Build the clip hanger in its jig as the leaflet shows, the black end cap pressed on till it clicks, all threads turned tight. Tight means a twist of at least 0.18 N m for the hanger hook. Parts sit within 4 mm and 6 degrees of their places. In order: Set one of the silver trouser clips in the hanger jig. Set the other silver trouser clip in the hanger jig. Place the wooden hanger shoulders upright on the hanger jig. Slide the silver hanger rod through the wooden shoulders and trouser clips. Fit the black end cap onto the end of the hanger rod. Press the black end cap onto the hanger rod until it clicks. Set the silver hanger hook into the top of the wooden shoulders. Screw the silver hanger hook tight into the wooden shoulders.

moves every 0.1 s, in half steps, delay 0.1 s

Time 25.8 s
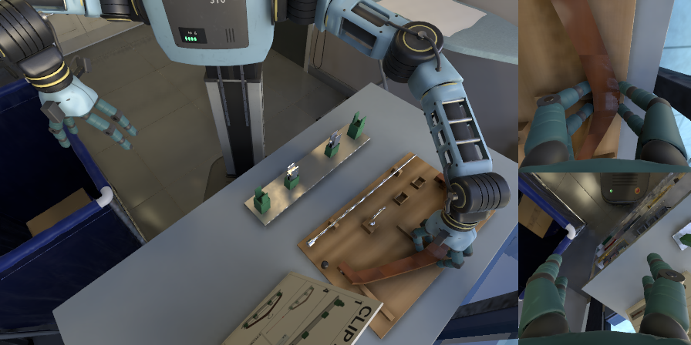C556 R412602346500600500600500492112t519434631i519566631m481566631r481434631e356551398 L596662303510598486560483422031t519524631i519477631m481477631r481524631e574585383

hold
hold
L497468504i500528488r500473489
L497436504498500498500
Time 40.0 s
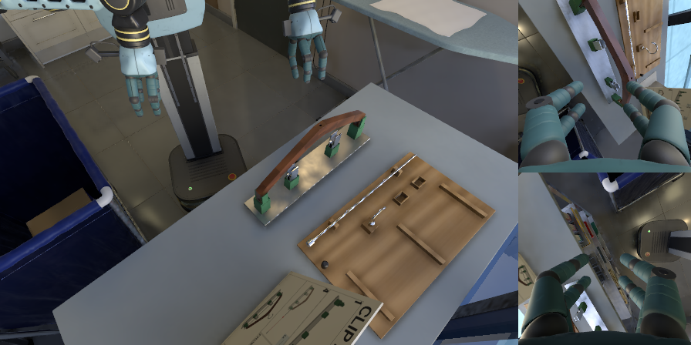C556 R435604369487597482474515595041t519471631i519529631m481529631r481471631e367550385 L528606395515588455527452416057t519537631i519463631m481463631r481537631e540583488

B543500532
B547500536
B550500539
B553500541
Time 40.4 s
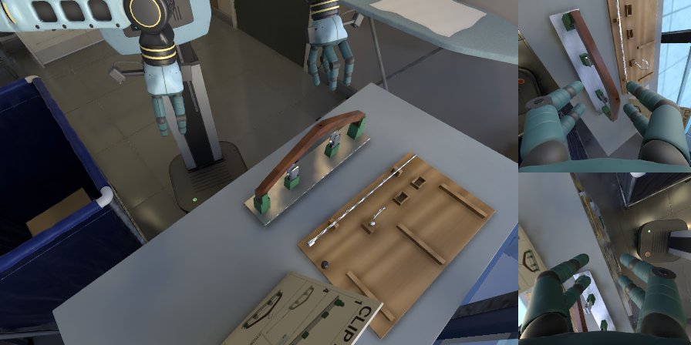C556 R450604355489597481466514593041t519471631i519529631m481529631r481471631e380550368 L540606389518588456534453419057t519537631i519463631m481463631r481537631e544583484

B554500542
B555501542
B554501542
B551500540
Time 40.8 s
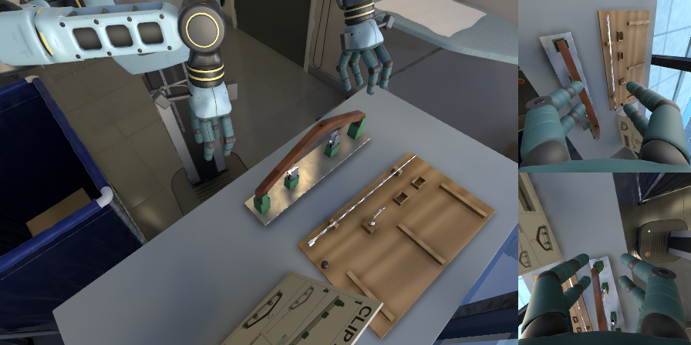C556 R475604339491597480454514588041t519471631i519529631m481529631r481471631e403550343 L560606384524588459544453424057t519537631i519463631m481463631r481537631e551583479

B547500537
B543500533
B538500530
B532500525
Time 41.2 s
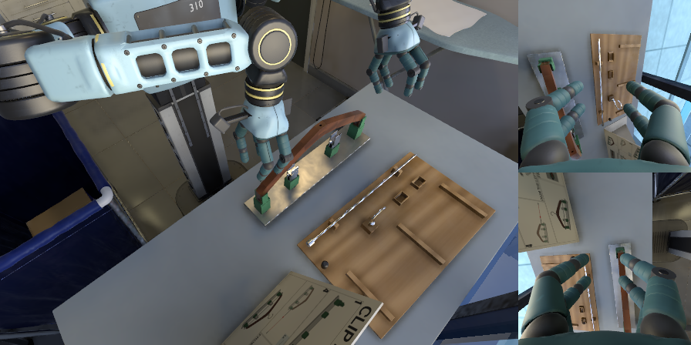C556 R498604328494597479444514582041t519471631i519529631m481529631r481471631e426549323 L578606382528588462553453429057t519537631i519463631m481463631r481537631e558582476

B525500519
B518499513
B510499508
hold
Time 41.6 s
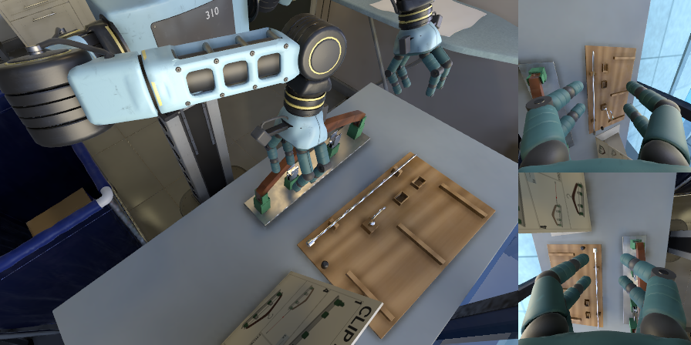C556 R512604322495597478439514578041t519471631i519529631m481529631r481471631e440549313 L588606382530588464557453433057t519537631i519463631m481463631r481537631e562582474

hold
hold
R498500500
hold
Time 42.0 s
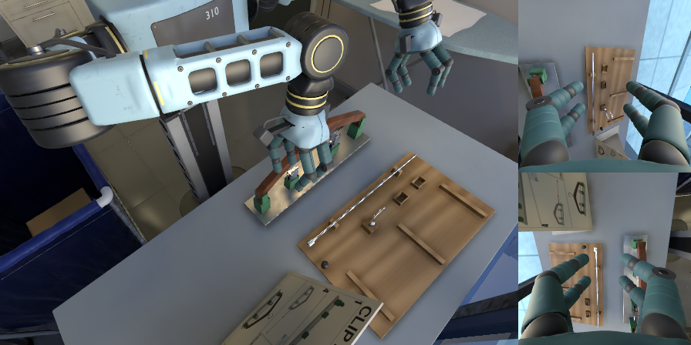C556 R512604323495597478439515578041t519471631i519529631m481529631r481471631e441550313 L587605383531588464557452433057t519537631i519463631m481463631r481537631e562583474

hold
hold
hold
hold
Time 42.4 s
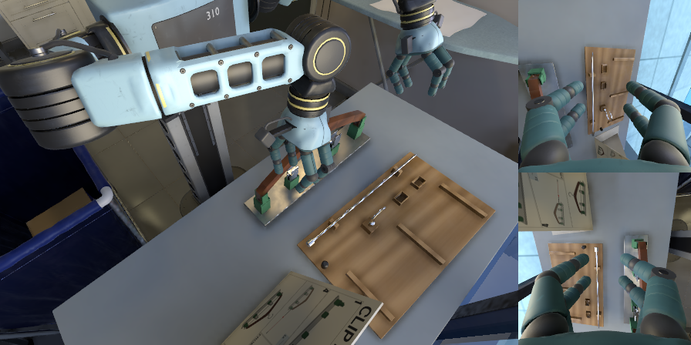C556 R512604322495597478439514578041t519471631i519529631m481529631r481471631e441550313 L588606382531588464557453433057t519537631i519463631m481463631r481537631e562583473

hold
hold
R506526489t500501500i500499500m500499500r500501500 L506526489508500503500t500495500i500505501m500505501r500495500
R513556480t500505499i500493499m500493499r500507499 L513554478515502508500
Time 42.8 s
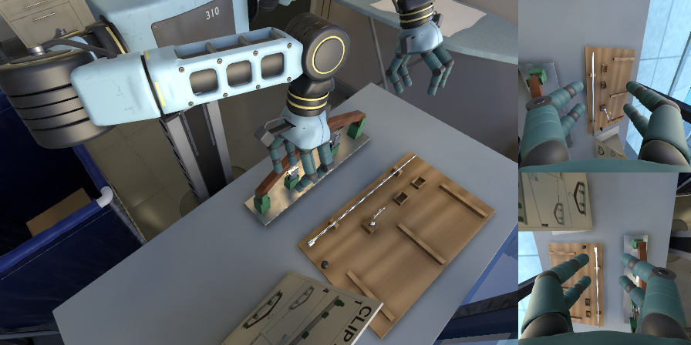C556 R512604322495597478439514578041t519471631i519529631m481529631r481471631e441550313 L588606382531588464557453433057t519537631i519463631m481463631r481537631e563583473

R523584469t500501500i500499500m500499500r500501500 L523580467522502513500t500495500m500505501r500495500
R528598464 L528594460524502514500t500495500i500505500m500505500r500495500
R530604462i500502500m500502500r500498500 L531602458526502514500t500495500i500505500m500505500r500495500
R528606462 L528604460528502514500t500493499i500511498m500511498r500489498
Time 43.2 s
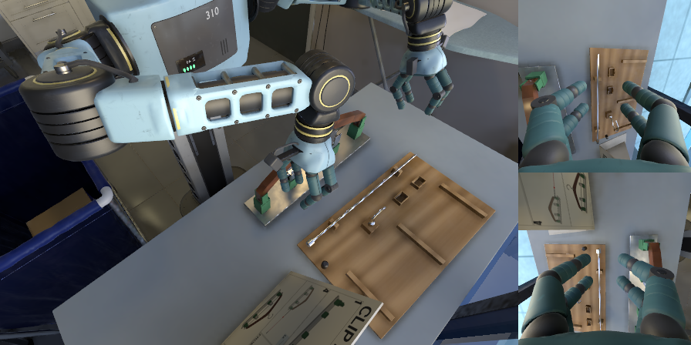C556 R517619317495598479439514578037t519473631i519527631m481527631r481473631e446558312 L593620376523594476560467427045t519530631i519469631m481469631r481531631e565591460

R528606464 L526604461526502514500t500498500i500503500m500503500r500497500
R525608467 L523604465525502512500
R520610475 L518604472519502509500
R513606482 L513602482513500506500
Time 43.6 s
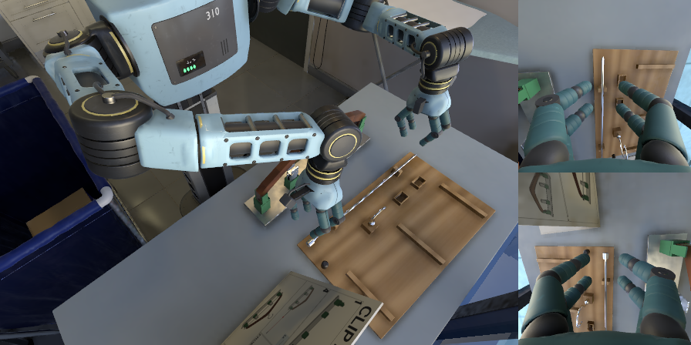C556 R522636311494598479439513578038t519473631i519527631m481527631r481473631e450566313 L597637370514598490561483423036t519527631i519474631m481474631r481526631e565596448

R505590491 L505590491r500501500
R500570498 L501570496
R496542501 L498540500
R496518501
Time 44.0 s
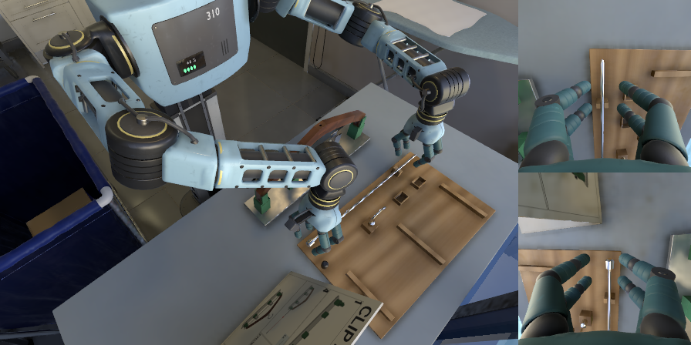C556 R524653308495598478439514578038t519473631i519527631m481527631r481473631e454575315 L599654368511599496561490422037t519527631i519473631m481473631r481527631e563601441

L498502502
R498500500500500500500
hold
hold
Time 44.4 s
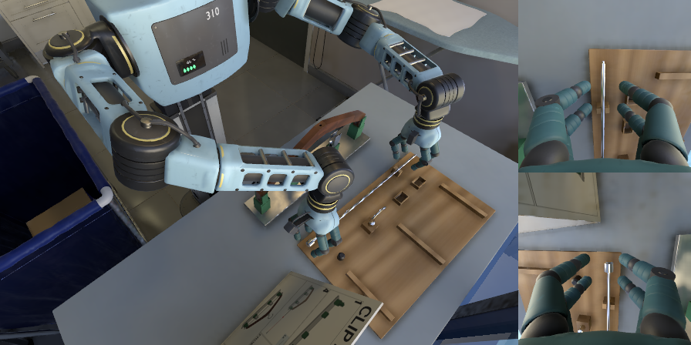C556 R524655308495597478439514578038t519473631i519527631m481527631r481473631e454577315 L599656368511599495561489422037t519527631i519473631m481473631r481527631e563601442

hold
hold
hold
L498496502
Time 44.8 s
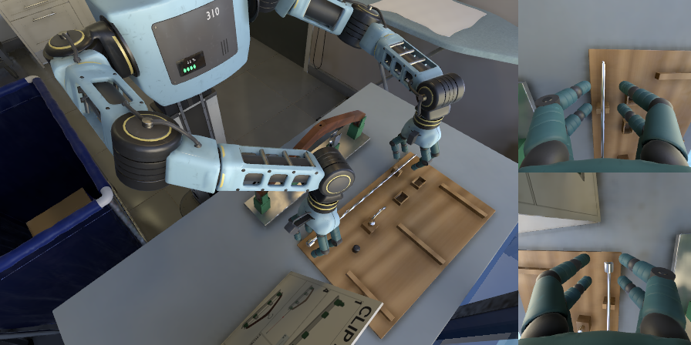C556 R524655308495597478439514578038t519473631i519527631m481527631r481473631e454577315 L599656368511599495561489422037t519527631i519473631m481473631r481527631e563601442

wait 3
R495510503t500505500i500495500m500495500r500505500 L500512500t500495500i500505500m500505500r500495500
R495524505 L500524500
R495534505t500506500 L500536502t500495500i500506500m500506500r500495500
R495536503t500506500i500495500m500495500r500505500 L500536502500502500500t500495500i500506500m500506500r500494500
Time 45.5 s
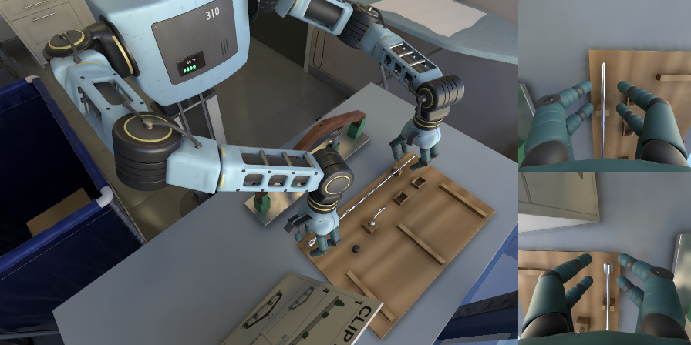C556 R524657309495597478439514578032t519476631i519524631m481524631r481476631e454578316 L600658368511599495561489422031t519524631i519476631m481476631r481524631e563602441

R498528502t500506500i500495500m500495500r500505500 L498530502t500495500i500506500m500506500r500495500
R498518502t500506500 L498518500t500495500i500506500m500506500r500495500
R496508499t500506500i500495500m500495500r500505500 L496508499t500495500i500506500m500506500r500494500
R496502499t500506500i500496500m500496500r500504500 Lt500495500i500506500m500506500r500495500
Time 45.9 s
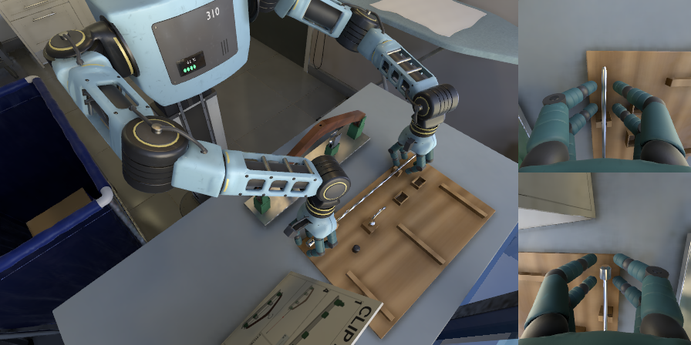C556 R524663309495597478439514578020t519483631i519519631m481519631r481481631e455581317 L600664368511599495561490421019t519518631i519483631m481483631r481519631e562604441

Rt500506500i500496500m500496500r500504500 Lt500494500i500506500m500506500r500495500
Rt500506500i500496500m500496500r500504500 L498500502t500494500i500506500m500506500r500494500
Rt500506500i500496500m500496500r500504500 Lt500494500i500506500m500506500r500495500
Rt500506500i500496500m500496500r500504500 Lt500494500i500506500m500506500r500494500
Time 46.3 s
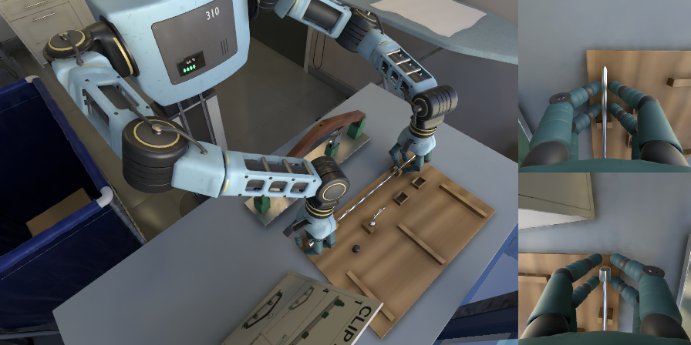C556 R524663309495597478439514578007t519491631i519514631m481514631r481486631e455581317 L600664368511599495561490421004t519510631i519490631m481490631r481512631e562604441

Ri500496500m500496500r500504500 Lt500495500i500505500m500506500r500494500
Ri500496500m500496500r500504500 Lr500495500
Ri500496500m500496500r500504500 Lt500495498i500507497m500507497r500494497
Ri500495500m500495500r500504500 Lt500492495i500513493m500512493r500488493
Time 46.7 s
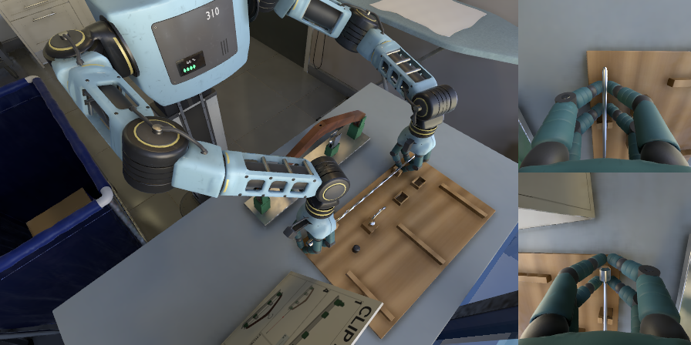C556 R524663309495597478439514578000t519496631i519511631m481510631r481490631e455581317 L600664368511599495561490421000t519506632i519494632m481494632r481507632e562604441

Ri500495500m500495500r500505500 L498498500t500489494i500517490m500517490r500484491
Rt500502499i500498499m500499500r500501500 Lt500491495m500516491
R496496501t500505498i500495497m500496498r500504498 Li500515492
hold
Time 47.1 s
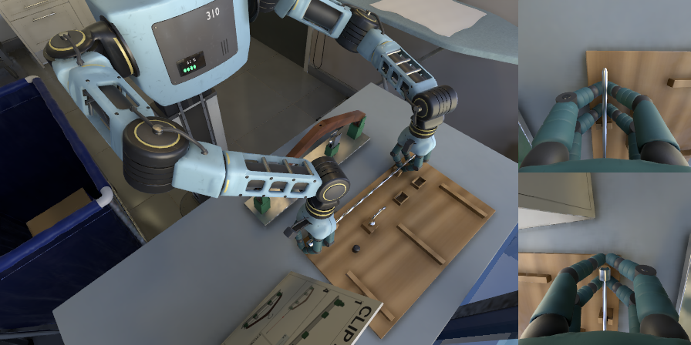C556 R524663309495597478439514578000t519495632i519509632m481507631r481493631e455581317 L600664368511599495561490421000t519503630i519497630m481495631r481506631e562604441

Rt500506498i500494498m500495498r500505498
Ri500494498m500496498
hold
Rt500504498m500498499r500502499
